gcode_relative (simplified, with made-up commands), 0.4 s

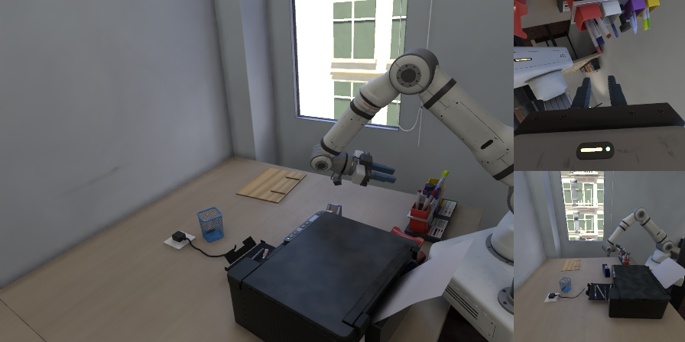R 407 156 231, -32 -89 -32, 86 -42 29, 28. Base. Camera -523 786 785, 88 -19 -43, -26 -96 -9

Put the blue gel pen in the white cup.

G91 G1 X-11.9 Y110.6 Z4.1 A8.3 B-17.2 C-18.4 S27.9
